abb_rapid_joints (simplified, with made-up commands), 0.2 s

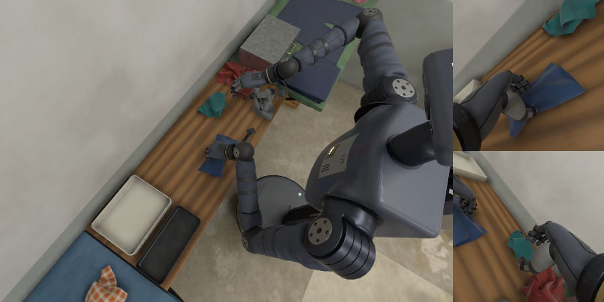R joints 92 67 -113 126 31 -34 61, 501 -187 153, 22 13 -97, 84 48 26, 50, tips 15 14 124, 22 79 125, 4 79 125, -13 80 122, -28 81 109. L joints 16 13 -43 114 -5 -91 45, 460 53 25, -3 0 -100, -100 -2 2, 41, tips 15 -21 124, 21 -76 125, 4 -77 125, -13 -77 121, -28 -75 109. Torso joints 715. Base. Camera 311 347 876, 14 -35 -92, -85 -52 7
T_ROB_R: MoveAbsJ [91.9,67.0,-113.1,125.8,31.1,-33.7,61.5], v10, fine, tool0;
T_ROB_R: g_MoveTo 49.8;
T_ROB_R: Set_thumb [14.6,14.1,124.4];
T_ROB_R: Set_index [21.5,78.7,125.0];
T_ROB_R: Set_middle [3.9,79.0,125.4];
T_ROB_R: Set_ring [-12.6,79.8,121.6];
T_ROB_R: Set_little [-27.7,81.3,109.5];
T_ROB_L: MoveAbsJ [15.8,12.7,-43.3,113.9,-5.2,-91.5,45.2], v10, fine, tool0;
T_ROB_L: g_MoveTo 40.6;
T_ROB_L: Set_thumb [15.2,-20.8,123.9];
T_ROB_L: Set_index [21.1,-76.1,125.1];
T_ROB_L: Set_middle [4.1,-76.8,124.6];
T_ROB_L: Set_ring [-12.7,-77.5,120.9];
T_ROB_L: Set_little [-28.0,-75.5,109.0];
Set_torso [715.0];
Set_base [0.0,0.0,0.0];

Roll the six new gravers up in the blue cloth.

T_ROB_R: g_MoveTo 50.0;
T_ROB_R: Set_thumb [14.7,13.8,124.4];
T_ROB_R: Set_index [21.5,78.9,125.0];
T_ROB_R: Set_middle [3.9,79.1,125.4];
T_ROB_R: Set_ring [-12.6,79.5,121.6];
T_ROB_R: Set_little [-27.7,81.5,109.4];
T_ROB_L: MoveAbsJ [16.3,12.4,-42.9,114.2,-4.2,-92.6,44.6], v30, fine, tool0;
T_ROB_L: g_MoveTo 33.3;
T_ROB_L: Set_thumb [15.8,-23.8,123.4];
T_ROB_L: Set_index [21.1,-72.1,125.0];
T_ROB_L: Set_middle [4.1,-73.8,124.5];
T_ROB_L: Set_ring [-12.7,-76.9,121.8];
T_ROB_L: Set_little [-28.0,-72.6,109.0];
Set_base [0.1,0.0,0.0];
